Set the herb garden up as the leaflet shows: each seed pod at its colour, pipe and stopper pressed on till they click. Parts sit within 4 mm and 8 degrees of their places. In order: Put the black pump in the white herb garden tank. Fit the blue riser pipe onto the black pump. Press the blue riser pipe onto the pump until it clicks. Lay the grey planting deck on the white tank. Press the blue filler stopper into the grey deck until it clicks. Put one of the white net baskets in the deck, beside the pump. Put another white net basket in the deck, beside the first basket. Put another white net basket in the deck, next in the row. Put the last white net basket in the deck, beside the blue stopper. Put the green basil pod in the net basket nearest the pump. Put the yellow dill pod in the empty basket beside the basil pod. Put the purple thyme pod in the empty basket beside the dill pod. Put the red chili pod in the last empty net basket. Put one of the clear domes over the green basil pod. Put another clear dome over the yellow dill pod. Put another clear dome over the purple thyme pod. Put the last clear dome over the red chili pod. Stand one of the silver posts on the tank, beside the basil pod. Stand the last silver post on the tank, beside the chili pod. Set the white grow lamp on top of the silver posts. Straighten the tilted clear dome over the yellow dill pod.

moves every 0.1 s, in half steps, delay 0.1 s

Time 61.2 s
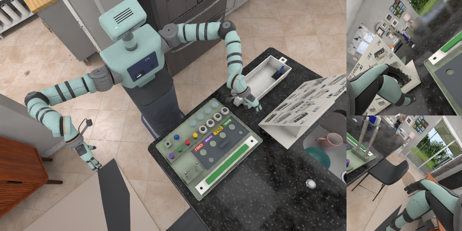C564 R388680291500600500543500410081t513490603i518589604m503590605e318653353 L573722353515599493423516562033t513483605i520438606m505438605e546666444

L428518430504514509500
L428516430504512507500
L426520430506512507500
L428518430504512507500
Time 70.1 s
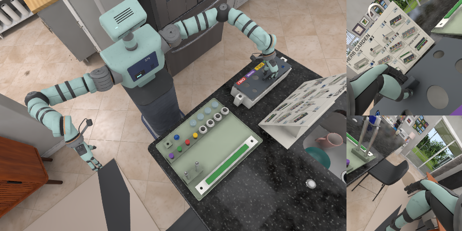C564 R388680291500600500543500410081t513490603i518589604m503590605e318653353 L605719405498600502438497578009t513472605i521450606m505450605e546665479

hold
hold
L500490498490498502500
L501486496480496504500
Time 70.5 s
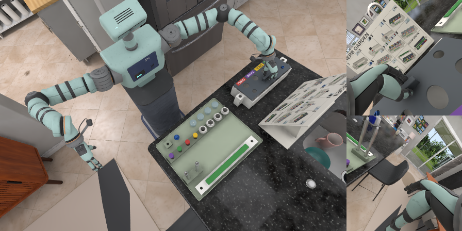C564 R388680291500600500543500410081t513490603i518589604m503590605e318653353 L606720405498600502438497578009t513472605i521450606m505450605e546665479

L502492498484498503500
L498502502492500502500
L497504505
L497502505
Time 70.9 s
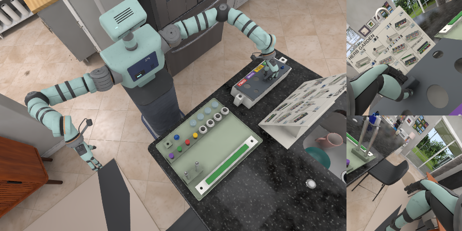C564 R388680291500600500543500410081t513490603i518589604m503590605e318653353 L606720404496600492436504577009t513472605i521450606m505450605e546666481

L499498506
L500498508
L497500507502500498500
L497504503503500495500
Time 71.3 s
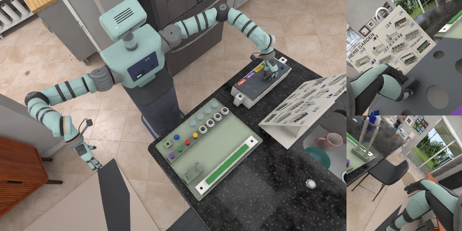C564 R388680291500600500543500410081t513490603i518589604m503590605e318653353 L606721405496600491436504577009t513472605i521450606m505450605e545666481

L496506501505500495500
L494506499507500496500
L496506499508500500500
L498506498509500504500
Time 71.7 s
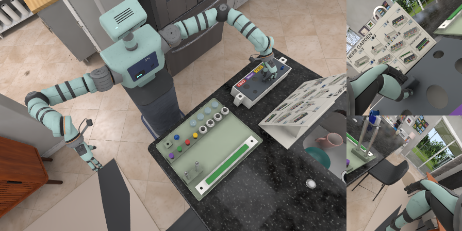C564 R388680291500600500543500410081t513490603i518589604m503590605e318653353 L606723405499600495437503577009t513471605i521450606m505450605e546666481

L498506498508500507500
L500504498507500505500
L498500498
hold
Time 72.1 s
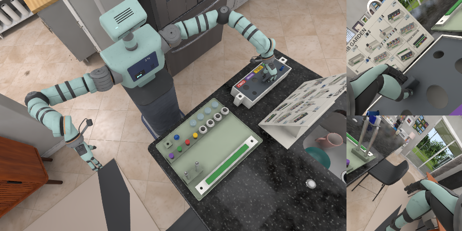C564 R388680291500600500543500410081t513490603i518589604m503590605e318653353 L606725405495600501437496577009t513471605i521450606m505450605e547668477

hold
L498498500t502485495i498509497m500505498
L498498500500502500500t501495498i499503499m500502499
Lt500501500i500499500m500499500
L498494500500502502500t500501500i500498500m500498500
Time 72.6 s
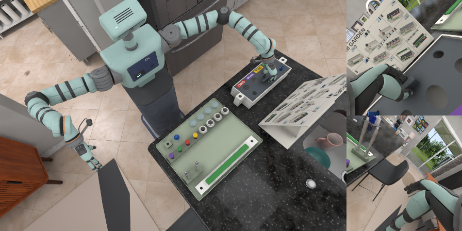C564 R388680291500600500543500410081t513490603i518589604m503590605e318653353 L606725405496600502437496578010t513472605i520450606m505450605e547668477

L496472499t500501500i500497500m500498500
L489448496500502500500t500502500i500498500m500497500
L464448485500504498500t500505500i500494500m500494500
L439462472500508498500t500510500i500490500m500489501
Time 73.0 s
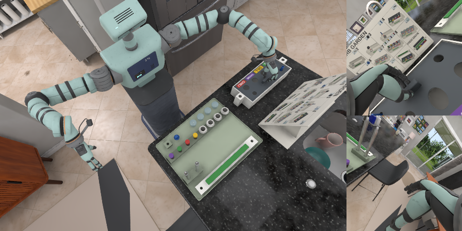C564 R388680291500600500543500410081t513490603i518589604m503590605e318653353 L605720404495600502438495578015t513474605i520448606m505447605e546666477

L422482460500510500500t500511499i500489499m500489500e495482505
L410500452498510500500m500494500e498486498
L405508451498510500500t500504500i500496500
L405508451500510500500t500501500
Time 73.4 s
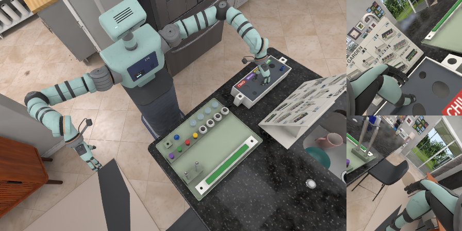C564 R388680291500600500543500410081t513490603i518589604m503590605e318653353 L589716395496600501443497582036t513485604i520437605m505436605e545662479

L405506451500508500500
L404508451498510500500
L404508451498510500500
L405506451500510500500
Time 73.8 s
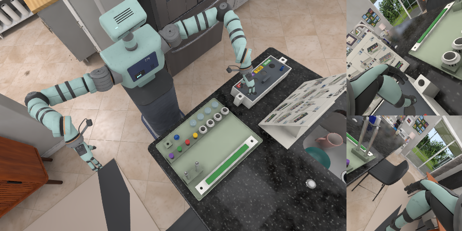C564 R388680291500600500543500410081t513490603i518589604m503590605e318653353 L568719384497600501449497586038t513486604i520435605m505436605e546662476

L408506452500510500500
L406508453498510500500
L405508451498510500500e505502440
L405506451498510500500e500502433
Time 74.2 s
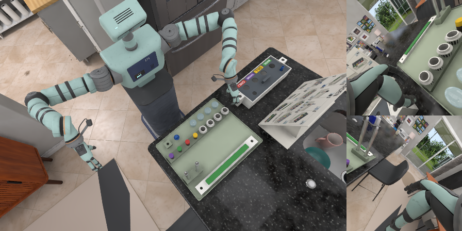C564 R388680291500600500543500410081t513490603i518589604m503590605e318653353 L547721372498600501456498590038t513486604i520435605m505436605e548664466

L406506453500508500500
L406508453500508500500
L406508453498510500500
L406508453498510500500
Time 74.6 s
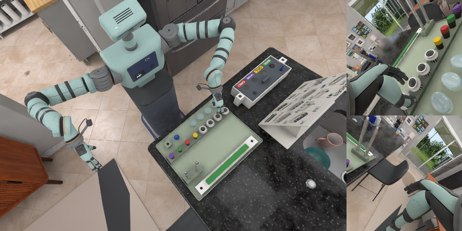C564 R388680291500600500543500410081t513490603i518589604m503590605e318653353 L526723360498600501462498592038t513486604i520435605m505436605e547665450

L408508452500512500500
L408508452498512498500
L408510452498512498500
L406512453498512500500
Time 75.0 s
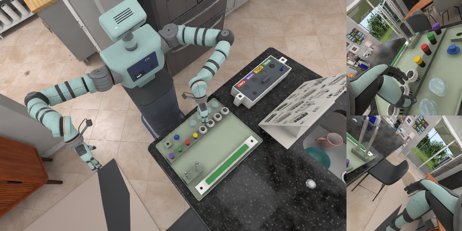C564 R388680291500600500543500410081t513490603i518589604m503590605e318653353 L506725349499600501470499595038t513486604i520435605m505436605e542668431

L408512452498510500500
L408512454498510500500
L411512456498510500500
L417512459498508500500e442512439
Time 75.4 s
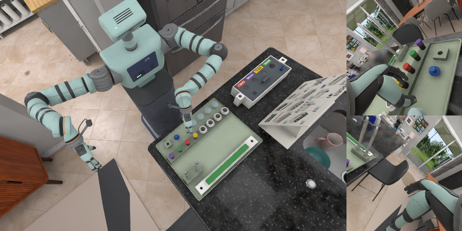C564 R388680291500600500543500410081t513490603i518589604m503590605e318653353 L485729337500600501478499598038t513486604i520435605m505436605e532672413

L438510468498506500500
L459506480498506500500
L480500492
L496498501498500500500
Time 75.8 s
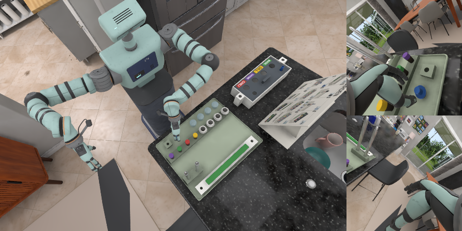C564 R388680291500600500543500410081t513490603i518589604m503590605e318653353 L470732329500600500484500599038t513486604i520435605m505436605e521674403

hold
hold
hold
hold
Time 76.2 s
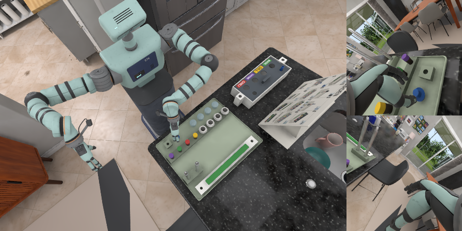C564 R388680291500600500543500410081t513490603i518589604m503590605e318653353 L470732329500600500484500599038t513486604i520435605m505436605e521675402

hold
L503498505
hold
hold
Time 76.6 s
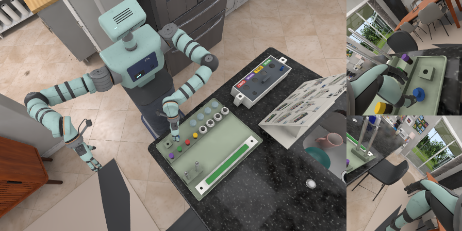C564 R388680291500600500543500410081t513490603i518589604m503590605e318653353 L470732329500600500484500599038t513486604i520435605m505436605e521675402

hold
hold
L500518502t500495500i500505500m500505500
L501540504
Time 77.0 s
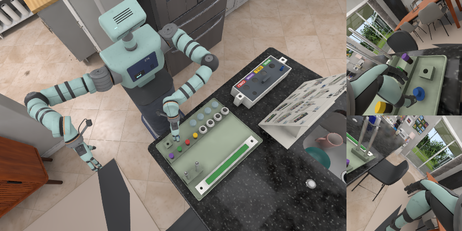C564 R388680291500600500543500410081t513490603i518589604m503590605e318653353 L470733329500600500484500599038t513486604i520435605m505436605e521675402

L501542504500498498500t500495500i500506500m500505500
L501534504t500496500i500506500m500505500
L501516504500500500500t500496500i500506500m500505500
Lt500496500i500506500m500505500
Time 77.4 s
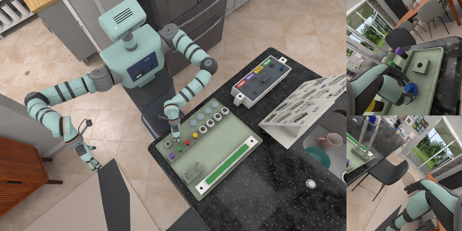C564 R388680291500600500543500410081t513490603i518589604m503590605e318653353 L470742329500600500483500599025t513480604i520443606m505443605e520681402

L500498502t500496500i500506500m500505500
Lt500496500i500506500m500505500
Lt500501500i500506500m500499500
Lt500497499i499502499m500501499
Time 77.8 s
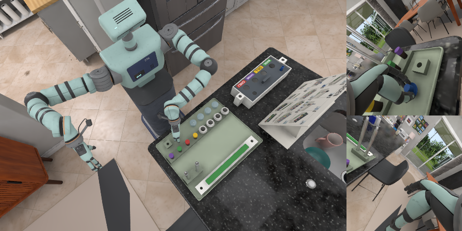C564 R388680291500600500543500410081t513490603i518589604m503590605e318653353 L470742329500600500483500599018t513478605i521449606m505447606e520681402

Lt500493498i499503498m500503498
Lt501491498i499503498
L501498504
Lm500501500
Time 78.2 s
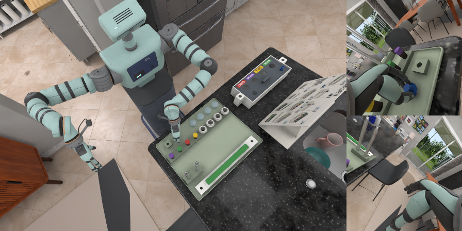C564 R388680291500600500543500410081t513490603i518589604m503590605e318653353 L470742329500600500483500599016t512477604i521449605m505449604e520681402

hold
Lt501494499i499504499m500501500
Lt501493498i499505499m500502499
L501494504t501492498m500503499
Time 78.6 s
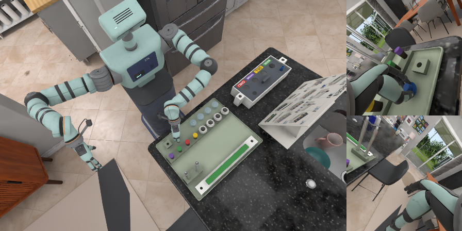C564 R388680291500600500543500410081t513490603i518589604m503590605e318653353 L470742329500600500483500599013t513475604i520450605m505450604e520681402

L501476504t501490497i499506498m500504499
L505454505t500494499i499505499m500502500
L525446513500494500500
L546448525500490500500
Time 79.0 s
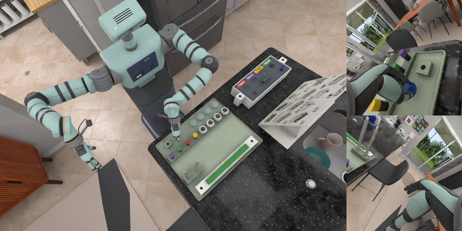C564 R388680291500600500543500410081t513490603i518589604m503590605e318653353 L471735330500600500482500598012t512475604i520450606m506450604e521678402

L569460536500486500500t501493498
L585474543500484500500t502492498i499505498m499503499
L591480544500484500500t502491498e552478562
L594482545500486500500i499506498e546478564
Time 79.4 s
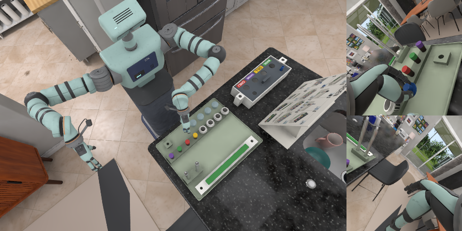C564 R388680291500600500543500410081t513490603i518589604m503590605e318653353 L487728337500600499472501596012t512475604i520450606m505450604e531672412

L592482546502488500500t501489497i499507498m500504498
L589482544502490500500
L591482544500488500500
L592484546500486500500t502491497m500503499
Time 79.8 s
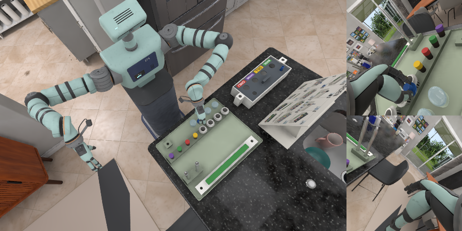C564 R388680291500600500543500410081t513490603i518589604m503590605e318653353 L508724347500600499463500593011t512474604i521451606m505451604e541668428

L592482546500484500500t502490497m500504499
L592482546502484500500
L591484544502484498500
L591484544500484498500
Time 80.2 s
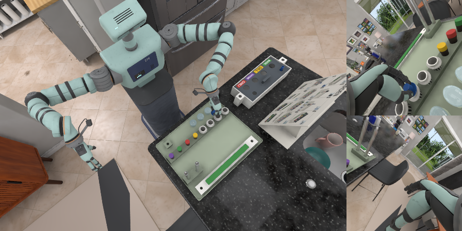C564 R388680291500600500543500410081t513490603i518589604m503590605e318653353 L528721357500600500452500588011t512474604i521451606m505451604e546665444

L591484544500484500500
L592482546500484500500
L592482546500486500500
L591484544500486500500
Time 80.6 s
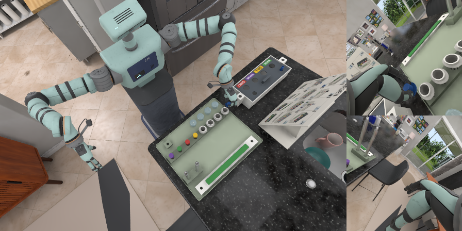C564 R388680291500600500543500410081t513490603i518589604m503590605e318653353 L549718367500600499442500581011t512474604i521451606m505451604e548664458

L591484544502484498500e497490535
L591482544502484498500e497490531
L591482544500484500500e496492529
L589486544500484500500
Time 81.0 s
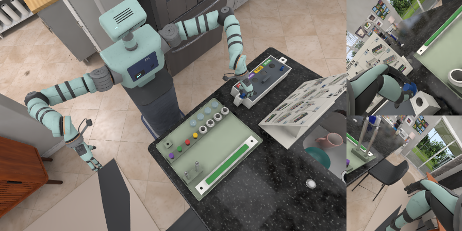C564 R388680291500600500543500410081t513490603i518589604m503590605e318653353 L569715377500600500433500574011t512474604i521451606m505451604e547662467

L583494541500486498500
L574506537500486498500
L544520523
L516528509
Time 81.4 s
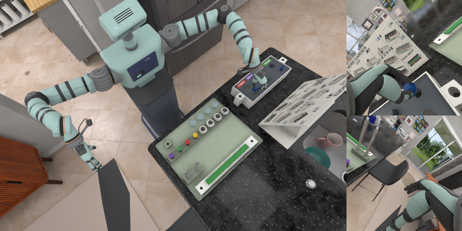C564 R388680291500600500543500410081t513490603i518589604m503590605e318653353 L587715385500600500425500567011t512474604i521451606m505451604e547662471

L502520502t502491498i498506498
Lt501493498i498505498m500503498
hold
Lm500502499
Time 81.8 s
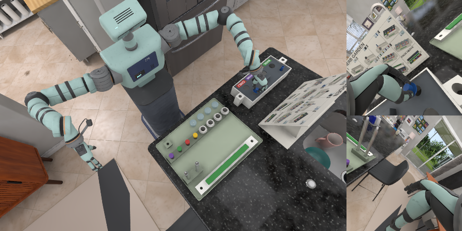C564 R388680291500600500543500410081t513490603i518589604m503590605e318653353 L588719385500600500425500567011t512475604i520451606m505451604e547664471

hold
hold
hold
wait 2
L498502500501500504500
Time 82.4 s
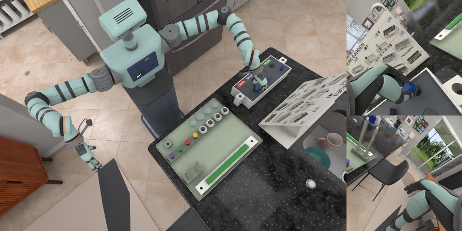C564 R388680291500600500543500410081t513490603i518589604m503590605e318653353 L588719385500600500425500567012t512475604i520451605m505451604e547664471

L498508498502500508500
L498512498500500508500
L500514498499500506500
L498516500501500504500
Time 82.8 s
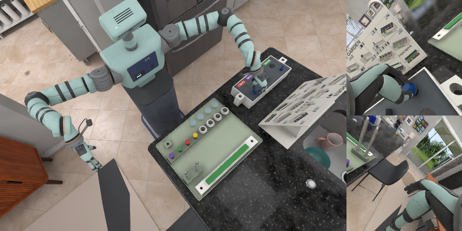C564 R388680291500600500543500410081t513490603i518589604m503590605e318653353 L587722385495600500425496567012t512475604i520451605m505451604e547665470

L498518502
L498510502
hold
Lt501490498m500503499
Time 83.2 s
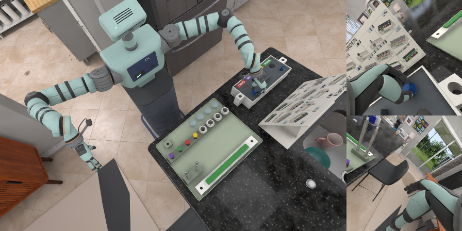C564 R388680291500600500543500410081t513490603i518589604m503590605e318653353 L587724385494600500426495567012t512475604i520451605m505451604e548666469

Lt501489497i499506498m500504498
L500506502
L500512502
L498518502
L499524504
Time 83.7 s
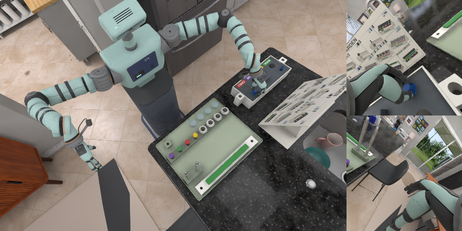C564 R388680291500600500543500410081t513490603i518589604m503590605e318653353 L587725385494600500426496567011t512475604i520451605m505452604e548666469

L501528504t502488497m500503500
hold
hold
L501514504
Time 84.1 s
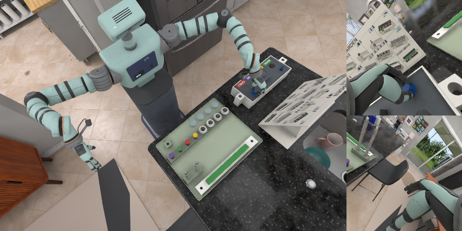C564 R387680291500600500543500410081t513490603i518589604m503590605e318653353 L587725384495600499425497566011t512475604i520451605m505452604e548667469

L499502504
L499494504
L499488504
L499488504
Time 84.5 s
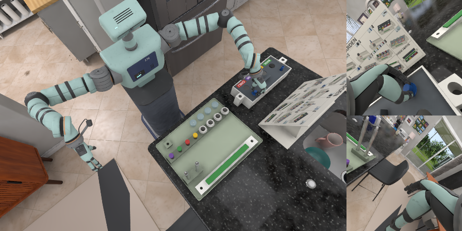C564 R388680291500600500543500410081t513490603i518589604m503590605e318653353 L587725385494600501426495567011t512475604i520451605m505451605e548666469

L498490502t501492498i499505499m500502499
hold
hold
L498496502
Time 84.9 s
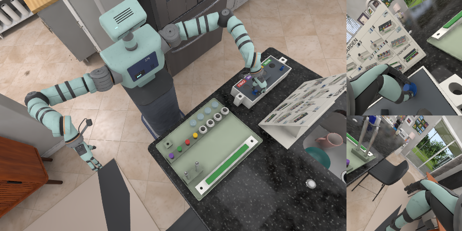C564 R388680291500600500543500410081t513490603i518589604m503590605e318653353 L587723385494600501426495567012t512475604i520451606m506451605e548666469

hold
hold
L498500502
L498506502
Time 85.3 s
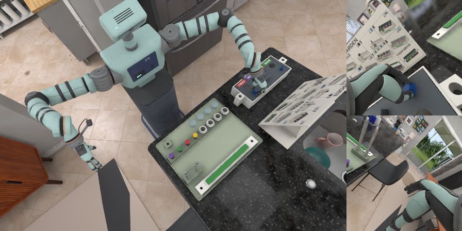C564 R388680291500600500543500410081t513490603i518589604m503590605e318653353 L587723385494600501426495567012t512475605i520451606m506451605e548666469

hold
hold
L498498500t501493498
L498498500500502500500t500498500i500501500m500501500
Lt500501500i500499500m500499500
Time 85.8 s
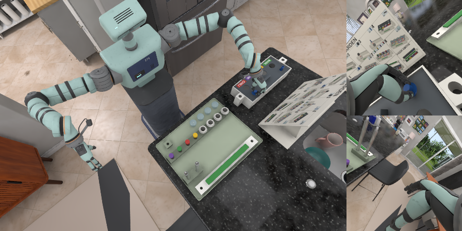C564 R388680291500600500543500410081t513490603i518589604m503590605e318653353 L587725385494600501426495567012t512475605i520451606m506451605e548666469

L498494502500502500500t500501500i500498500m500498500
L494472501t500502500i500497500m500497500
L487450497500502500500t500502500i500497500m500497500
L460458484500506500500t500505500i500493500m500494500
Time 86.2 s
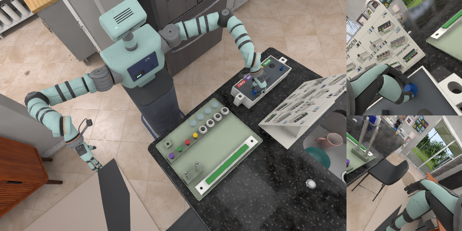C564 R388680291500600500543500410081t513490603i518589604m503590605e318653353 L587722385494600501427495568016t512477605i520449606m506449605e548665470

L430478470500510498500t501509500i500488500m500489501
L414498461499512496500t501514500i500484500m500484501e499490486
L407510459499512496500t501512500i500486500m500485500
L405514457499512496500t500507499
